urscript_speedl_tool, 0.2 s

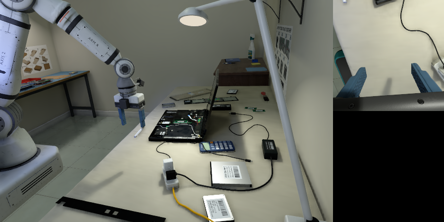R -167 345 817, 0 100 1, 91 0 -41, 80. Base. Camera 505, -3 35 94, 100 9 0

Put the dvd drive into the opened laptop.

speedl(in_tool([0.065, 0.161, 0.033, 0.03, 0.13, -0.16]), a=5)
rq_move(0)
set_base([0.000, 0.000, 0.00])
